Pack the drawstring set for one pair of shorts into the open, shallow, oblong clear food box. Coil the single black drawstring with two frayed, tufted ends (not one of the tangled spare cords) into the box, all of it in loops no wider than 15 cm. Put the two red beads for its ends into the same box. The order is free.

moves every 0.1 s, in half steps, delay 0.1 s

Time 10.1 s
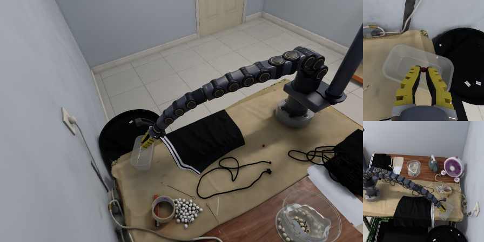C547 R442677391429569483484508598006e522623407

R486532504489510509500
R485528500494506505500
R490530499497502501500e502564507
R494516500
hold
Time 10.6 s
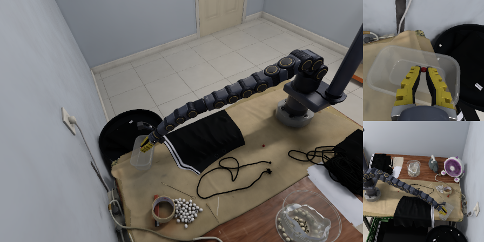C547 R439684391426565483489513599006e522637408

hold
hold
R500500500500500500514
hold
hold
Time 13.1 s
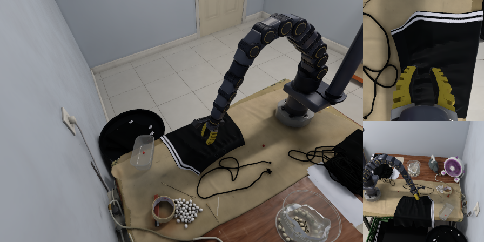C547 R517673391471595490460498592026e547580403

R607514500511490478500
R607512500513488479500
R607512500512488481500
R607512500510488480500
R605516499510488480500
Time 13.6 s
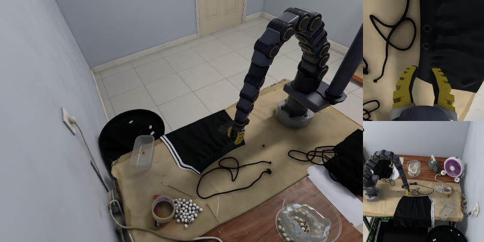C547 R546676391490599497451497587026e558578396

R603520499510488480500
R596526501510490480500
R582534500509492484500
R565538499508492488500
R548536500505494489500
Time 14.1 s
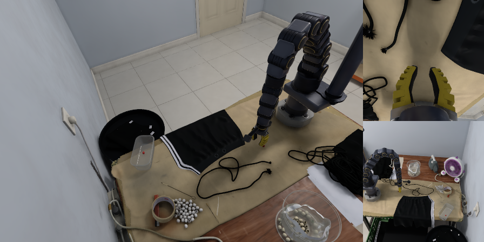C547 R569684391505600506442498582026e565585386

R530524499502496492500
R515512500
hold
hold
hold
R499512497500500500494
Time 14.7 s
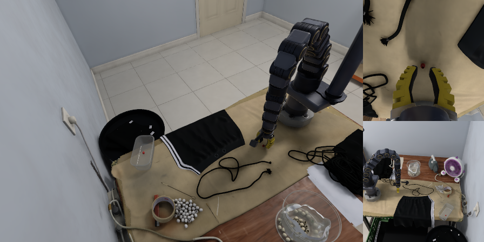C547 R573687391508599507441499581026e566588383

R501524498
R501526498
R500522500
R500514500
hold
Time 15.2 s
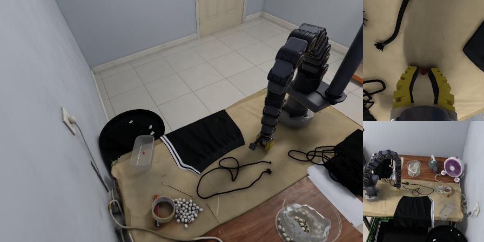C547 R573691390508599507441499581022e565593381

hold
R500508500500500500490
R500508500500500500490
R500508500500500500490
R499508502500500500491
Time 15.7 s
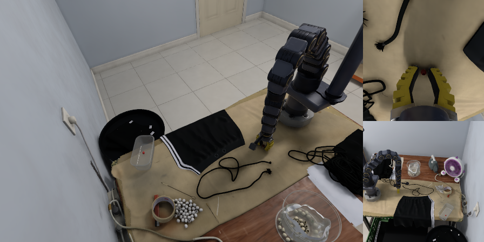C547 R573691390508599507441499581018e565593381

R499508502500500500492
R499508502502500501490
hold
hold
hold
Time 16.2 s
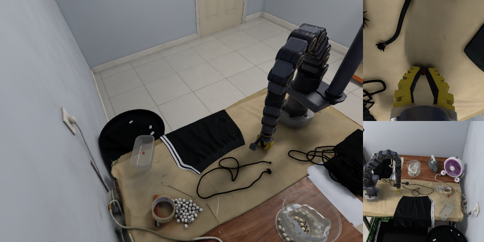C547 R573691390508599507441499581008e565593381

hold
hold
hold
R495486503499502502500
R486464504499502504500
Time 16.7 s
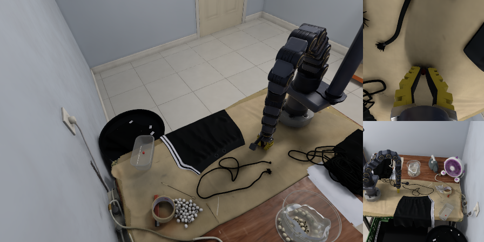C547 R573691390508599507441499581006e565592382

R468446502498502506500
R449440501497504510500
R424454501494508513500
R401472501493508517500
R393482502492510518500
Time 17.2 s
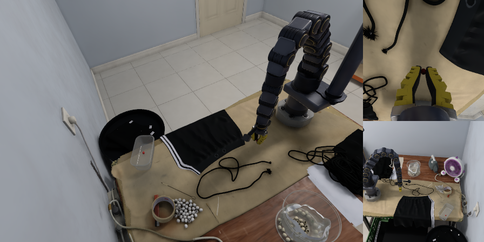C547 R560679391500600503445497583005e561579392

R391484501490510520500
R391486501490510520500
R389486501492508520500
R391484501492508520500
R391484499492510520500
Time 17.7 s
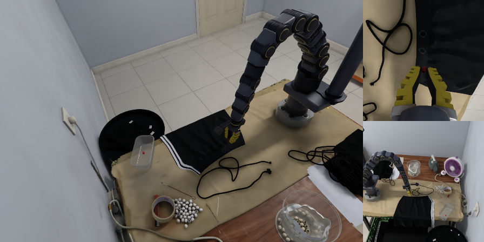C547 R530675391482598496453496588005e551579400

R391484501492510518500
R391484501490510518500
R393486502490510520500
R391484499492508520500
R389486499492508520500
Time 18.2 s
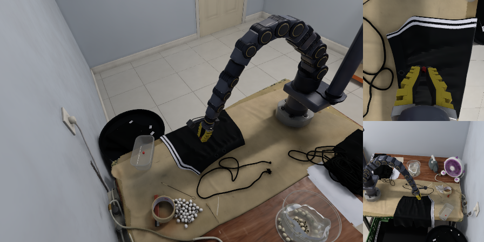C547 R501671392465593490462496592005e540583407

R390490497490510518500
R390492497490510518500
R391496499492508518500
R391498501492508520500
R391504501492510518500
